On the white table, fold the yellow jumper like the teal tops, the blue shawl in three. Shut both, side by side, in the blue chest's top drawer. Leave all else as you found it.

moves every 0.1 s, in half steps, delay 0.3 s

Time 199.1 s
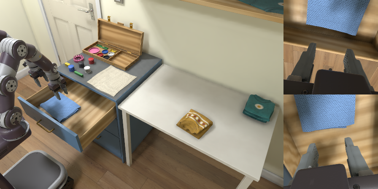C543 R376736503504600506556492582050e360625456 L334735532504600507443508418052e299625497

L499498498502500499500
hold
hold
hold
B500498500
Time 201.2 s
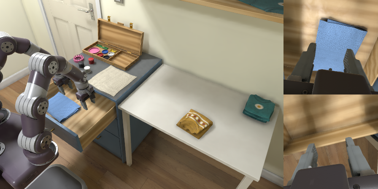C543 R432731468505600507559492580053e416623416 L391731499505600507441509420052e356624458

B499432496
B499434496
B498439496
B498443496
B499447497
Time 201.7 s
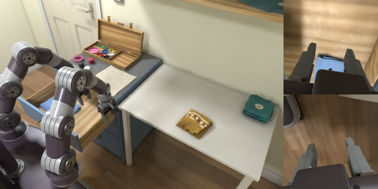C543 R465731445505600507560492579053e448623393 L425731476505600507439509421052e388624437

B500453497
B499458497
B499465498
B500472498
B500480498
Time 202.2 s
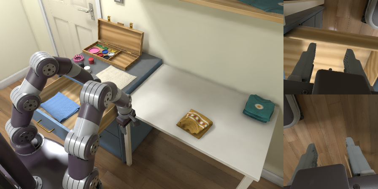C543 R490731426505600507561492579053e471623376 L450731458505600507438509422052e412624420

B500487499
B500494500
B502493499
B506485496
B512473493
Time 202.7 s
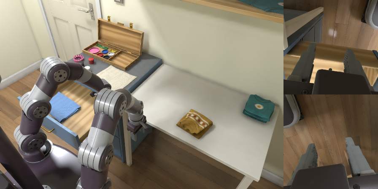C543 R500731419505600507562492578053e479623370 L460731451505600507438509422052e420624415

B516462490
B520453488
B522448487
B524444486
B524443486
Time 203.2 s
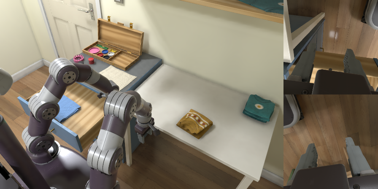C543 R516731413505600507564492577053e497623364 L477731446506600507436509424052e440624410

B523444486
B522449487
B519456488
B515465491
B510476494
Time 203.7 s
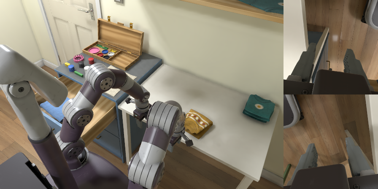C543 R552731400505600506568492573053e530623352 L515731435506600507432509427052e475624401

B505488497
hold
hold
hold
hold
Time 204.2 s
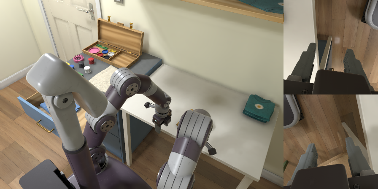C543 R568731393505600506569492571053e542623347 L532731429506600507430509429052e488624397

hold
hold
hold
R500480537507496502503 L523480509498498494503
R504462575511494504505 L550462521497496487506
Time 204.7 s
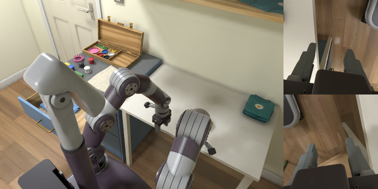C543 R568731393506600506569492572053e542623347 L531731429506600507430509429052e488624398

R507454591514492504500 L558456527495494485500
R508460588515492505500 L556460528495494485500
R514484575512496505500 L553484531497496487500
R522510563508498503503 L551510535498500491503
R527524559 L551524538
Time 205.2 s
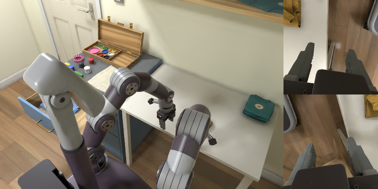C543 R569724409503599514566488574058e543626351 L542724434514599504434512426058e489625399

R528526557504500502500 L550526539499500496500
R528526557507500502500 L548526538499500493500
R526522552507500502500 L546524535
R516514531 L528514521502500496500
hold
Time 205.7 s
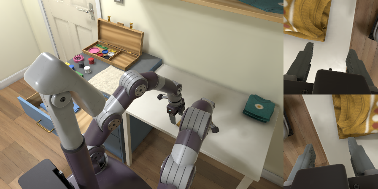C543 R576727427499598519565486575061e549637362 L556727444520598501435514425061e498636408

hold
hold
R500528503500500500494 L502528499500500500494
R501554507 L503554497
R501548504 L502548499
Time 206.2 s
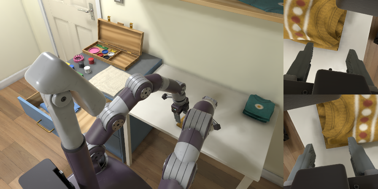C543 R578730432499598522565484574061e551641365 L561730447522598502435516426061e500639410

R500528500 L499528498
R497518497 L497518497
R497516497 L497518497
R499518498 L499518498
R499520498 L500518500
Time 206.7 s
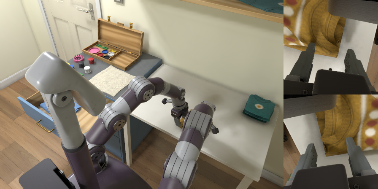C543 R579740433498598521565485574055e552647368 L562740447522598501435516426055e503645412

R499518498 L499518498
R499516498 L499518498
hold
L499502498
hold
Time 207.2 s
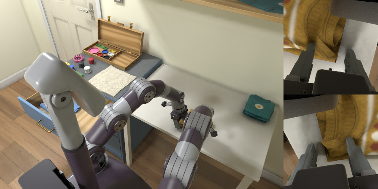C543 R579745433499598521565485574054e553650370 L562746447522598501435515426055e505648413

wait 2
R500500500502500499494 L502500499502500499494
R503502503503500497489 L504500502503500497489
R504502505505500496500 L504500505503500497500
R503502503503500497494 L504500505503500497494
R504502505504500499500 L504502505505500496500
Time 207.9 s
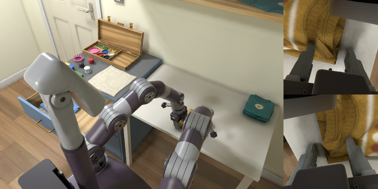C543 R579746433500597522565483574044e553650370 L562747447522597502435517426044e505648413

R504502505506500498490 L503502503505500496490
R504504505505500496500 L504502505505500496490
R503502503503500497496 L504502505503500497496
R504504505503500497500 L504502505503500497500
R503504503505500496491 L504504505505500496491
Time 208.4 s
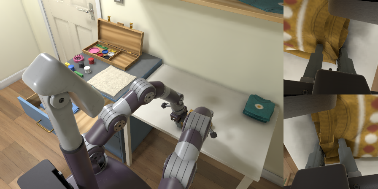C543 R580746435502596526565478573028e553650369 L563747449526596506436521426029e504648413

R504504505505500496490 L503502503506500495500
R501504502503500497494 L501502502505500496495
R501506502503500497500 L503502503503500497500
R501506502505500496494 L503502503503500497493
R501506502505500496500 L503504503505500496494
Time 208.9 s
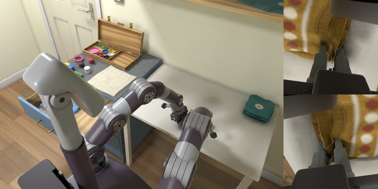C543 R581746436505595530564474572013e553649369 L564747450529595509437526427013e504647412

R503508500503500497500 L501506502505500496500
R504508502503500497500 L501504502504500499500
R504508502503500497500 L503504503504500499500
hold
hold
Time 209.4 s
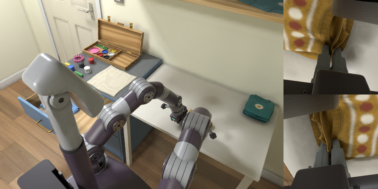C543 R581746437509594534563468571008e552649369 L564747451532594513438531428008e504647412

L500504500500500500500
hold
hold
R503494503 L501492502
R505482506 L505478506
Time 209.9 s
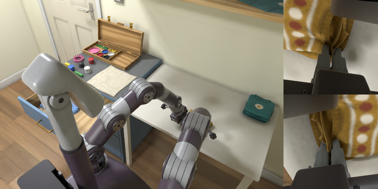C543 R582746437510593535562467571008e552648368 L565747451533593514438533429008e504647412

R508474506498500501500 L507470508498500501500
R508468506 L505468506
R505464506 L505464506
R505466506 L505464506
R507466508498500501500 L505466506
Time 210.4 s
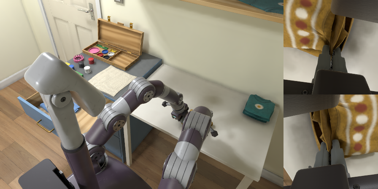C543 R583741439509594534563468571008e552647368 L566742453533594513437532429007e503645412

R505470506 L505470506498500501500
R503482503 L503482503
L500494500
hold
hold
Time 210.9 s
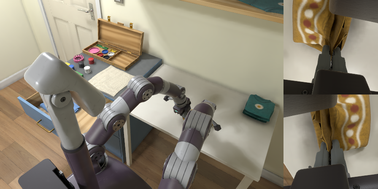C543 R585734440508594533563469572008e552645367 L568734454532594512437531428007e502643411

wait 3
R504482505502500499500 L504480505
R509464511 L509464511502500499500
R512458514502500499500 L512458514503500497500
R512460514503500497500 L512458514
R512458514 L512458514502500499500
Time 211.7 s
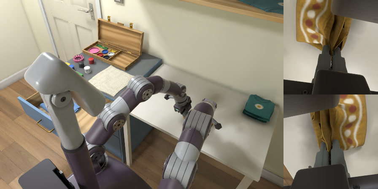C543 R586730442509594534563468571008e552645367 L569730456532594513438531428007e502642411

R510458512 L512458514
R510460512500500497500 L512460514503500497500
R512460511502500496500 L508460512
R501460502503500497500 L498460501
R491460489 L491460489503500497500
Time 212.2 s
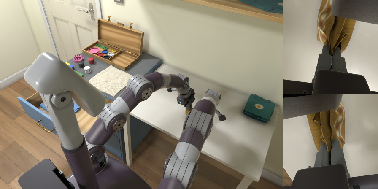C543 R589719446510593535562467571008e552644367 L573719460534593514438534429007e501642411

R486460483503500497500 L488458484
R484460482503500497500 L487460482503500497500
R486460483 L486462483
R488464486502500499500 L487464485502500499500
R492478491 L492478491
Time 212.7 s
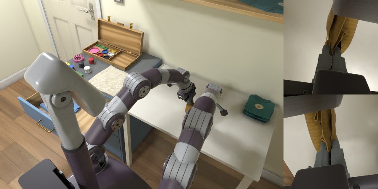C543 R588709444512592537561463570008e550637362 L571709458536592517439537430007e498635408

hold
R500498500
hold
hold
L499496496
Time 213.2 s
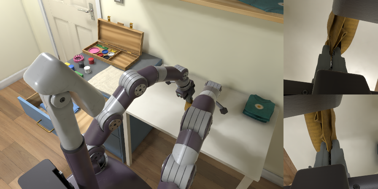C543 R586704442513592538561463570008e548634360 L570704456536592517439537430007e495632406

hold
L499498498
hold
hold
hold
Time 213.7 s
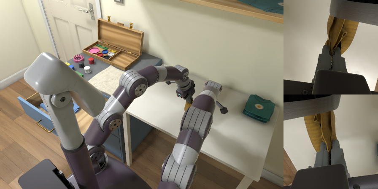C543 R586704442513592538561463570008e548634360 L570704456536592517439537430007e495632406

hold
hold
hold
hold
hold
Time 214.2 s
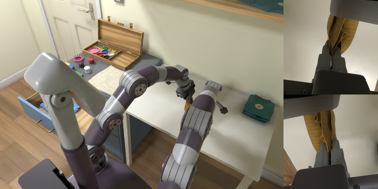C543 R586704442513592538561463570008e548634360 L570704456536592517439537430007e495632406

B499501500
B493506501
B483513503
R492494497 L492494497502500499500 B474521504
B466528506
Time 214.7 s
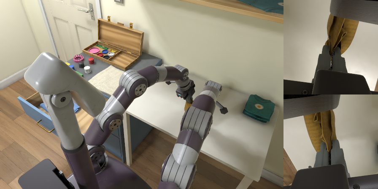C543 R585704442512592538561463570008e546634360 L569704456536592517439537430007e494632405

B459533507
B454536507
B451539508
B450540509
B452538508
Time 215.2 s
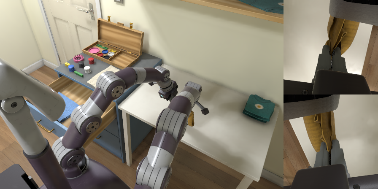C543 R557704440512592538559463571008e521634357 L540704454536592518441537429007e467631401

B455535507
B460532507
B468526506
L503500500 B476520504
B485512502
